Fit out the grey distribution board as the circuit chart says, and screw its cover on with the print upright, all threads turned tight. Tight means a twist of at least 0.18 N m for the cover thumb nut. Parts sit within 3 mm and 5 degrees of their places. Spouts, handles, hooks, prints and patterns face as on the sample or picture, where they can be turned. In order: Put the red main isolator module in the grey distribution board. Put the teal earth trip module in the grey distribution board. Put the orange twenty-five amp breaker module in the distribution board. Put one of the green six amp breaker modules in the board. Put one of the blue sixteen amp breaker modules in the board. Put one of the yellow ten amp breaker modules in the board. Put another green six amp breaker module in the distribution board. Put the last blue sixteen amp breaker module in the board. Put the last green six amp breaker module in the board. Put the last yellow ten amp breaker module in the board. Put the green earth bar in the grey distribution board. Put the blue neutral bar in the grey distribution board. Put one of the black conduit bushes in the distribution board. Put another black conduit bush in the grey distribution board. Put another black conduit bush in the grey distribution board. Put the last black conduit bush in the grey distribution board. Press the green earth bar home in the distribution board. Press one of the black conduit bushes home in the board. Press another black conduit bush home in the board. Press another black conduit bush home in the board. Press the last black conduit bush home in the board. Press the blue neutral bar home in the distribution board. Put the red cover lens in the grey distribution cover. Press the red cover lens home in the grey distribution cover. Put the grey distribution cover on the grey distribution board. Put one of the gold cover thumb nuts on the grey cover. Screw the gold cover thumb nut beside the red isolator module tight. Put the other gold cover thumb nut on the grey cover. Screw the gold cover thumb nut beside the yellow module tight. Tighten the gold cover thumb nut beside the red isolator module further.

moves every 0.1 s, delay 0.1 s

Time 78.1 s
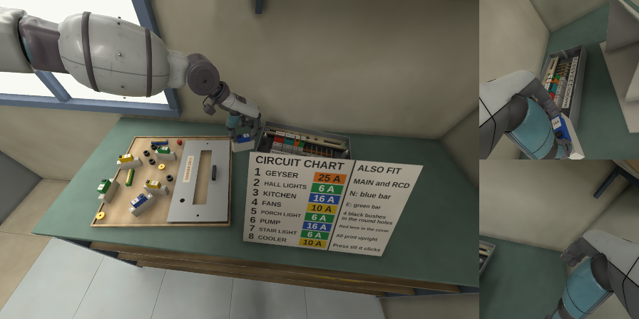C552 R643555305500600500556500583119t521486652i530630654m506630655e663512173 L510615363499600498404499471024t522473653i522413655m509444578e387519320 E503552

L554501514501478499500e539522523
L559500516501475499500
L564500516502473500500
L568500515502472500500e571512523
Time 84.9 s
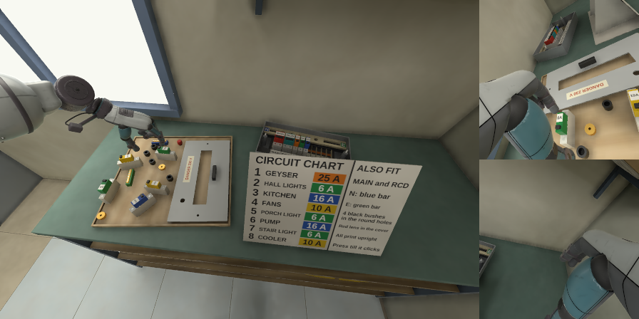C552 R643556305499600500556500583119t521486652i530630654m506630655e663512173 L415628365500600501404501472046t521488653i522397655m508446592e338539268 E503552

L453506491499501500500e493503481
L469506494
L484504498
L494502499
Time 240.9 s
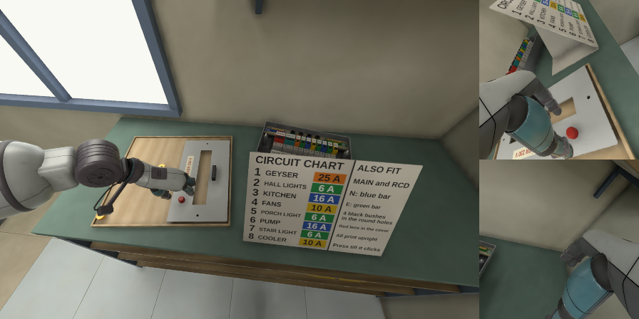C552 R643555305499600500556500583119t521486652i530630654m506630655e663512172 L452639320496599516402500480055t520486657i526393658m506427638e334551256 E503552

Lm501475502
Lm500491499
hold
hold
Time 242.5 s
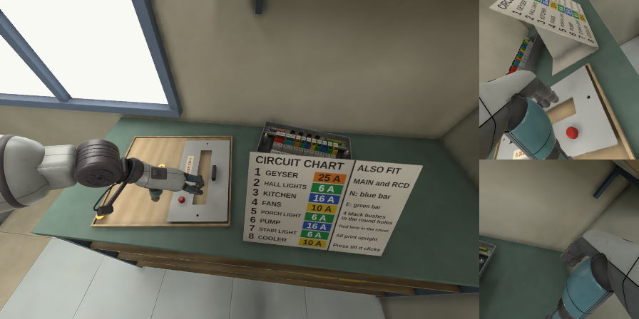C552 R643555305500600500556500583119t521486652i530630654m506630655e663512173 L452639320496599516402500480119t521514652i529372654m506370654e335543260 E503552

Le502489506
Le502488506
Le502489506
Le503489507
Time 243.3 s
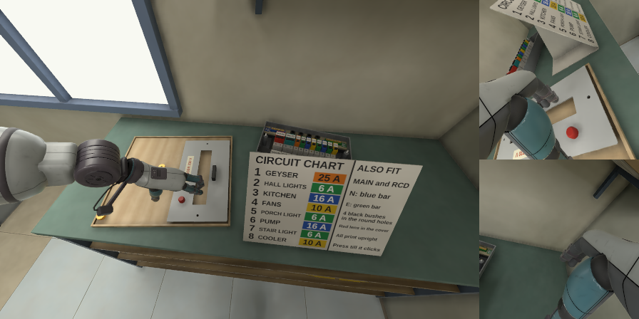C552 R643555305500600500556500583119t521486652i530630654m506630655e663512172 L452639320497599516402500480119t521514652i529372654m506370654e337532265 E503552

hold
hold
hold
hold
hold
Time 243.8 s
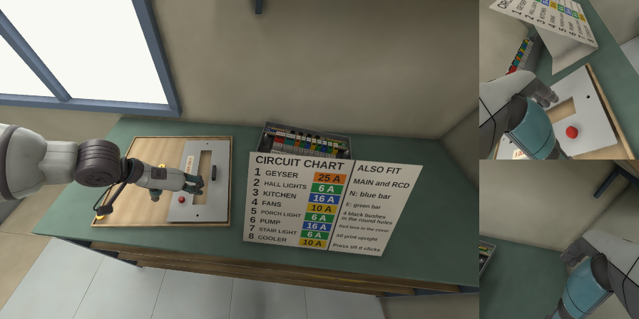C552 R643555305500600500556500583119t521486652i530630654m506630655e663512173 L452639320496599516402500480119t521514652i529372654m506370654e338529267 E503552

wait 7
L502498500t500492501i500503500m500504500
L506497501t500489501i500507500m500507500
L517497504499502500500t500487501i501509500m500510500e507504516
L529498508497504500500t500489500i501508499m500510500e513508530
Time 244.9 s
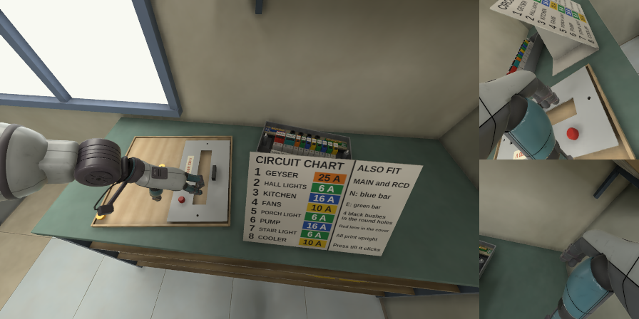C552 R643555305500600500556500583119t521486652i530630654m506630655e663512173 L453638320496599516402500480110t522506653i529377656m506374654e339528268 E503552

L539500518495506500500t500489500i500507499m500511500e523512545
L544500529494507499500t500490500i500508500m500511500e530518551
L540501541493509499500t500489500i500509500m500511500e533515551
L529502548493509499500t500489500i500510500m500510500
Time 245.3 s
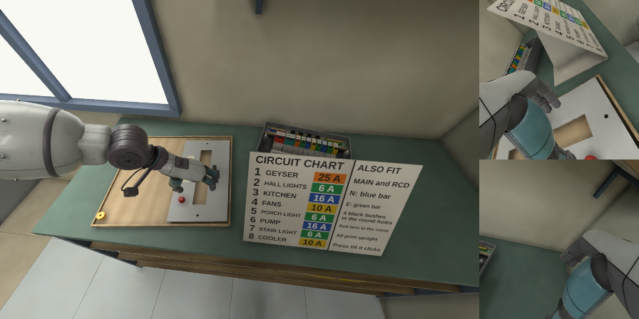C552 R643555305500600500556500583119t521486652i530630654m506630655e663512173 L468637327497599510401498488083t522492653i530388654m506388654e348533286 E503552

L518502545494508499500t500490500i500511500m500510500
L510503535495506500500t500491500i500511500m500511500
L505503520497503500500t500492500i500511500m500511500
L503502507t500492500i500511500m500511500
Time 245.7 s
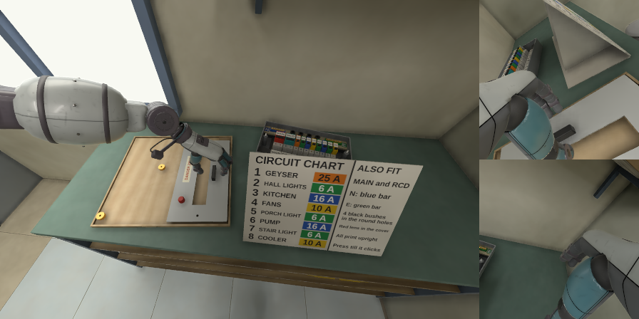C552 R643556305500600500556500583119t521486652i530630654m506630655e663512172 L478639345498600500400498500057t522479653i530402655m506402654e362538302 E503552

L501501501t500500499i500502500m500501500
Lt500494499i500504499m500502499
L500500500t499500500i500502500m500503500
Lt500498500i500503500
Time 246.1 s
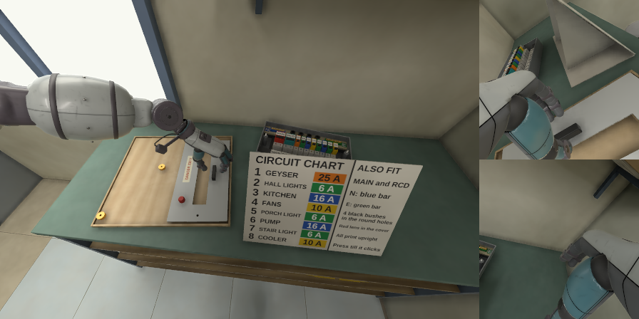C552 R643555305500600500556500583119t521486652i530630654m506630655e663512173 L479639347498600499400498501043t522474653i530410654m506409654e363539303 E503552

Lt500497500i500502500m500501500
L500502500t500500501i500501500m500501500
L500506500t500497500i500504500m500504500
L500510500t500497500e503502503
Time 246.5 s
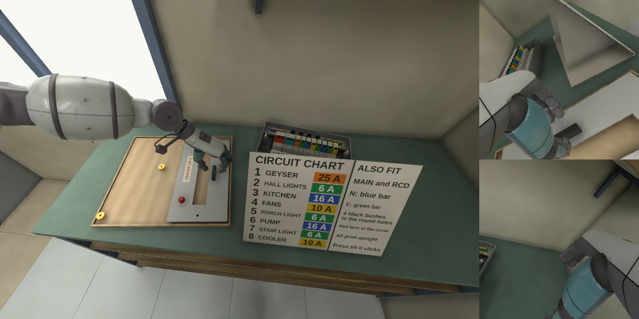C552 R643555305499600500556500583119t521486652i530630654m506630655e663512172 L479640347498600499400498501037t521471653i530413654m506412654e363539303 E503552

L500512500500501499500t500495500i500504500m500504500e502503502
L500512500i500504500m500504500
L500509500t500496500i500504500m500504500
L500505500t500496500i500504500m500504500
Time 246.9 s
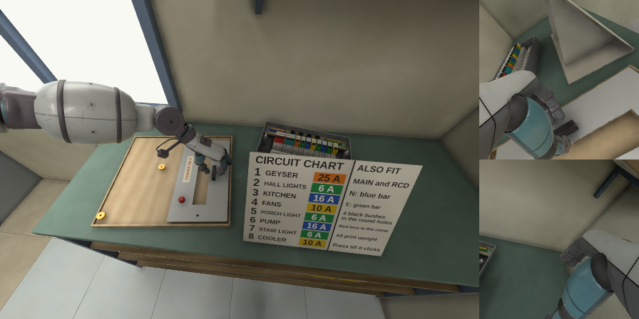C552 R643556305500600500556500583119t521486652i530630654m506630655e663512173 L479645347499600499400499502028t522467653i530418654m506418654e364541304 E503552

Lt500496500i500504500m500504500
Lt500496500i500504500m500504500
Lt500496500i500504500m500504500
Lt500496500i500504500m500505500
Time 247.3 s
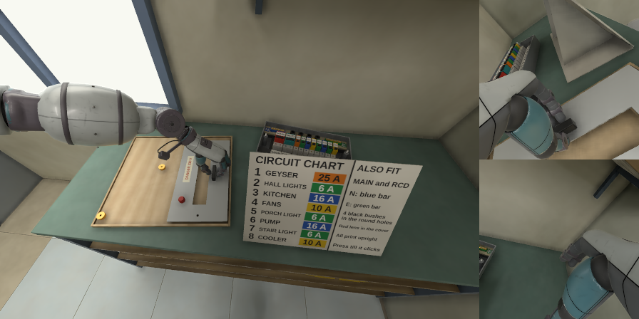C552 R643556305500600500556500583119t521486652i530630654m506630655e663512173 L479646347499600499400499502018t522462653i530423654m506423654e364542304 E503552

Lt500496500i500504500m500505500
Lt499501500i500505500m500505500
Lt500495499i500503499m500501499
Lt502479493i500511495m500505497
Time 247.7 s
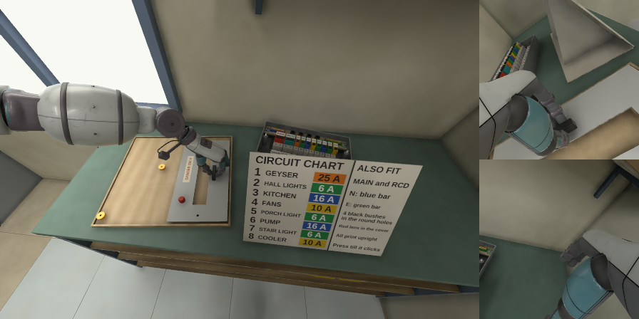C552 R643556305500600500556500583119t521486652i530630654m506630655e663512173 L479646347499600499400499502011t522460654i530428655m506428655e364541304 E503552

L499499500t504465485i499519491m500509495
L500492500t505461482i499523489m501512494
L500485500i499524489m501513494
L500481500t505463483
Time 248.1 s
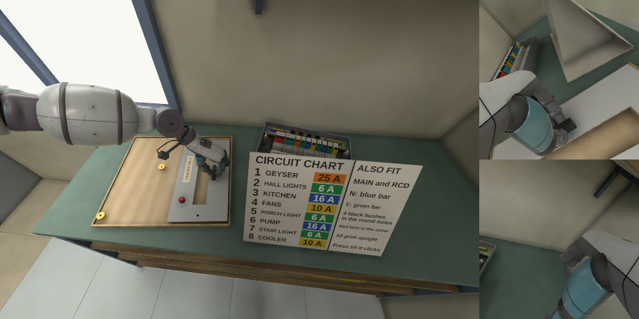C552 R643556305499600500556500583119t521486652i530630654m506630655e663512172 L479645347499600499400499502007t522456653i528428654m506428654e364541304 E503552

L500482499500500501500m500511495
L501486500i505524490
L501492500
L500497500
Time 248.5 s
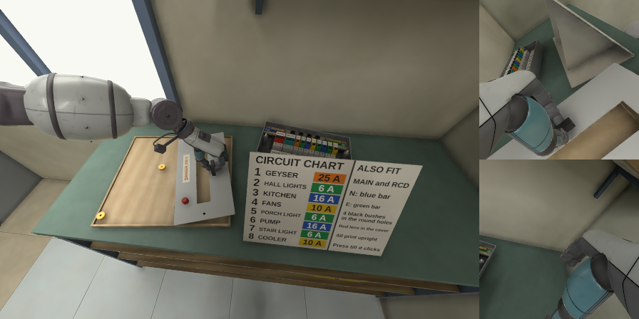C552 R643556305499600500556500583119t521486652i530630654m506630655e663512173 L479638347499600500400499502007t523457653i529429654m506431653e363538303 E503552

Lt501461482i492519491
Li490515493m501514494
Lt504460481i492517492
L500496500t506461482i497520491
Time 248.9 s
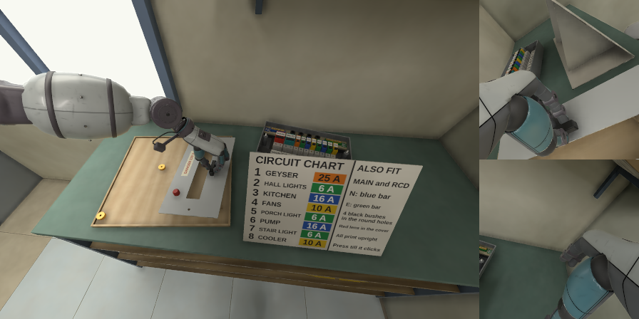C552 R643556305500600500556500583119t521486652i530630654m506630655e663512172 L479637347499600499400499502008t521458653i532431653m505428654e363538303 E503552

L501491500500501501500i499522490m501511495e502493502
L505483501500503501500e504490504
L513472503501508501500e508489508
L520467505501514501500e516490515
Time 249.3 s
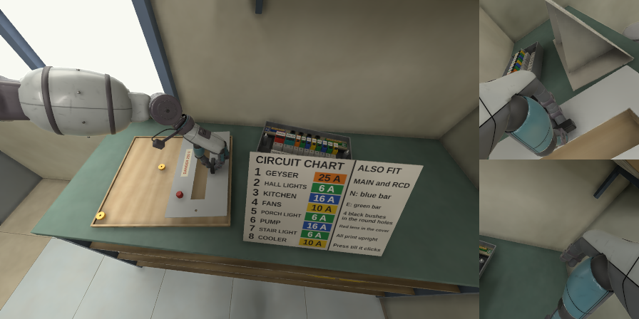C552 R643555305500600500556500583119t521486652i530630654m506630655e664512172 L480634347498600499400498504007t521457653i528429654m506429653e363536303 E503552

L528474507501519501500e526494524
L533484509501522502500e534499530
L535493509501524502500e539504532
L535497509501524502500e542505531
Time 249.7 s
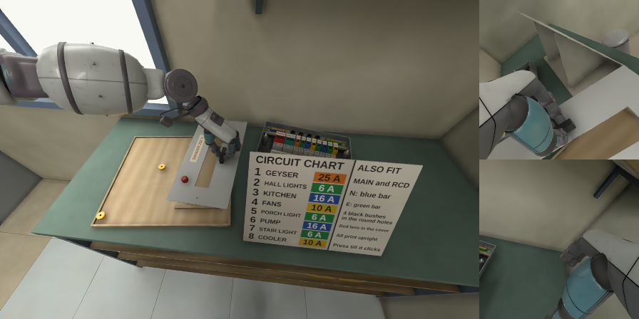C552 R643555305500600500556500583119t521486652i530630654m506630655e664512173 L491623350497600502405497530007t521457653i528429654m506430653e373534312 E503552

L535500509502524501500e545506530
L535499509502525501500e547505528
L535499508502524501500e549506526
L536499509502524501500e549504523
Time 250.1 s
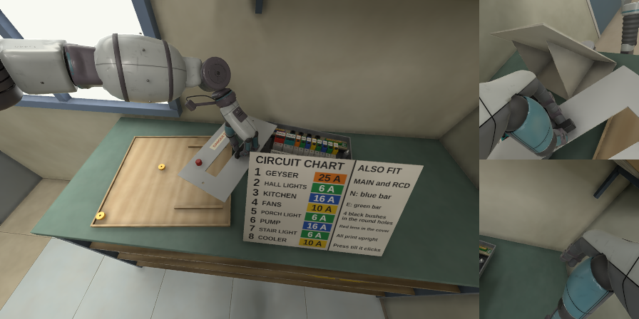C552 R643555305500600500556500583119t521486652i530630654m506630655e663512173 L506622353498600505422495562007t521457653i528429654m506430653e393537324 E503552

L537500509502524501500e552504521
L538499508503524500500e552504518
L539498508503523500500e552503515
L539499508503523500500e554503513
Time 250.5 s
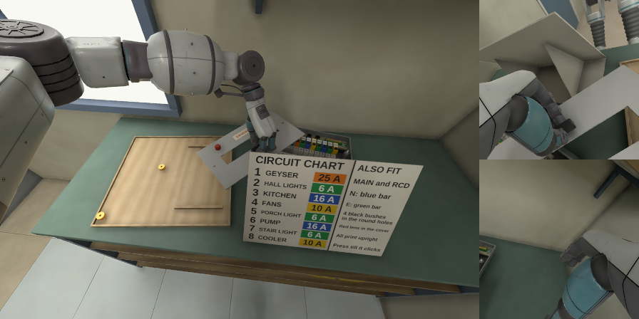C552 R643555305500600500556500583119t521486652i530630654m506630655e663512172 L522623357501600508450493586007t521457653i528429654m506430653e415540333 E503552

L541500508503523500500e558502511
L543499509502522500500e561502508
L545499508502521500500e561503504
L547500508503519500500e562503501
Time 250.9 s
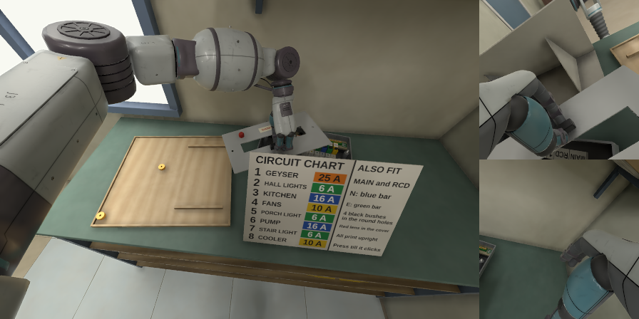C552 R643555305500600500556500583119t521486652i530630654m506630655e663512173 L540622360505599509482492598007t521457653i528429654m506430653e440542337 E503552

L548501508503517499500e562503497
L544504508502515499500e558508494
L536506508503511500500e547517492
L525509506502507500500e533524492
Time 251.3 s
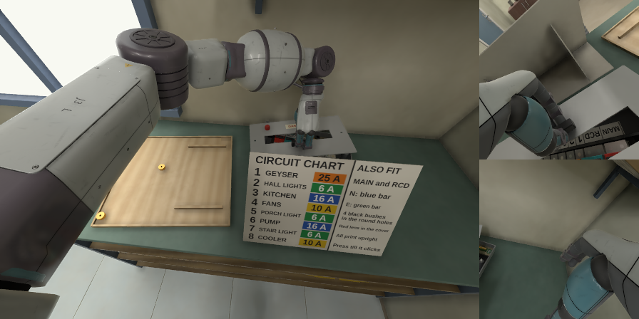C552 R643555305500600500556500583119t521486652i530630654m506630655e663512173 L561623364510599509509490599007t521457653i528429654m506430653e467545336 E503552

L514506504502503500500e517517494
L505503502502501500500e505509497
L500501501e499503500
Le497500500
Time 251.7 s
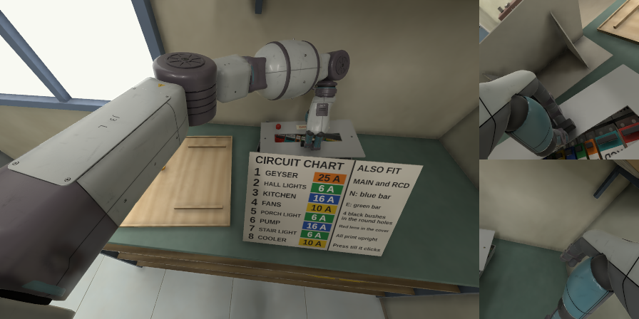C552 R643555305500600500556500583119t521486652i530630654m506630655e663512172 L568627365510599509516489598007t521457653i528429654m506430653e477553333 E503552

hold
L500499500501500499500
hold
hold
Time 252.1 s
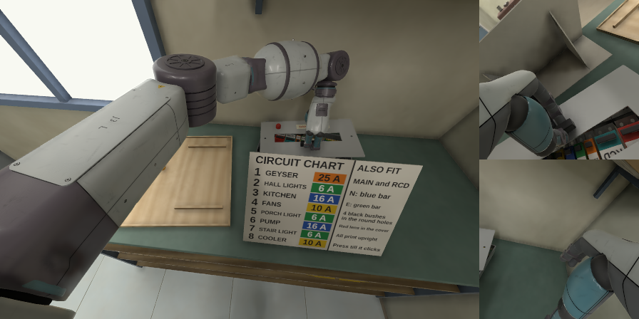C552 R643556305499600500556500583119t521486652i530630654m506630655e663512173 L568627365511599510516489598007t521457653i528429654m506430653e477553333 E503552

L500498500501502501500
L500499500501504503500
L500499501500506504500
L500500501500508505500
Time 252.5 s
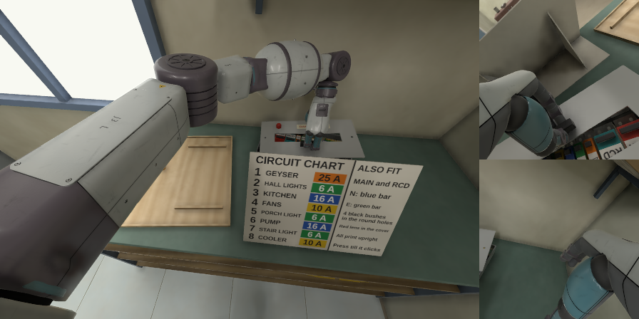C552 R643555305500600500556500583119t521486652i530630654m506630655e664512172 L568627365509599510519488598007t521457653i528429654m506430653e479553332 E503552

L500500501501509506500
L499499501501508506500
L499499501501506505500
L500500500501505503500
